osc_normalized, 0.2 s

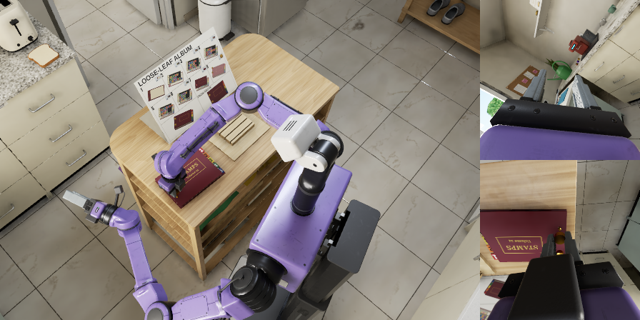R 497 10 79, 0 0 -100, 14 99 0, 21. L 738 238 211, 98 10 20, 22 -30 -93, 52. Base. Camera 19 495 1453, 21 -45 -87, -88 -47 3

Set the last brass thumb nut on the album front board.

[0.000, 0.001, -0.010, 0.000, 0.000, 0.000, 1.00, 0.000, 0.000, 0.000, 0.000, 0.000, 0.000, -0.11, 0.000, 0.000, 0.000]
